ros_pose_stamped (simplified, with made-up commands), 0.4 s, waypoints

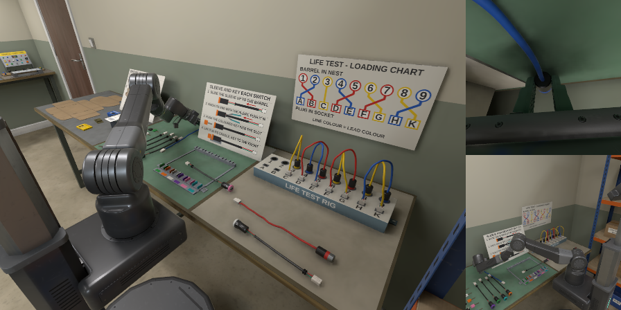R 756 412 20, 64 -30 -70, 36 93 -7, 22. Base. Camera -143 -591 605, 65 57 -51, 65 -76 -2
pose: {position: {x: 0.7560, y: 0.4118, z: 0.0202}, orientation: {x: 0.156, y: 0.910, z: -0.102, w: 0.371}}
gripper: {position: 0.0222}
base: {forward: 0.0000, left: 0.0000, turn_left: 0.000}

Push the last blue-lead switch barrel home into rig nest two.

pose: {position: {x: 0.7038, y: 0.3996, z: 0.1604}, orientation: {x: -0.006, y: 0.947, z: -0.039, w: 0.318}}
gripper: {position: 0.0002}
base: {forward: 0.0000, left: -0.0002, turn_left: 0.000}
